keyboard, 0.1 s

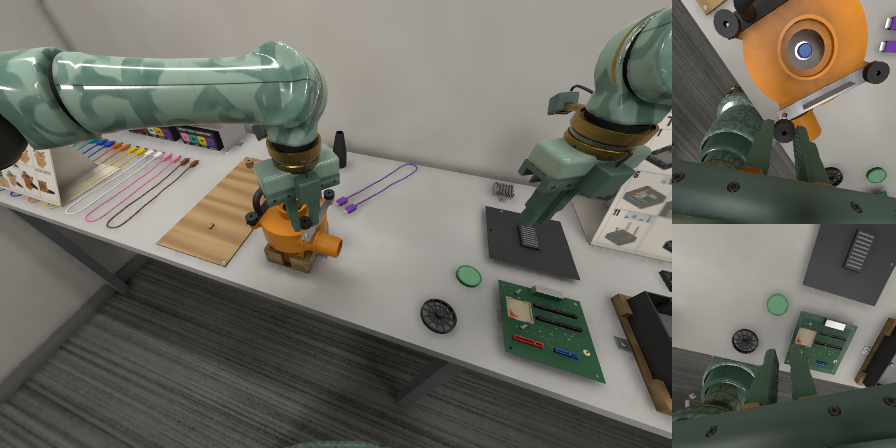R 302 274 263, 2 100 0, 99 -2 17, 14. L -54 315 294, 0 100 0, 88 0 47, 23. Base. Head 0 48. Camera 1293, 0 74 67, 100 0 0

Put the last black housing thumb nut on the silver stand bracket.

L> f2 x9
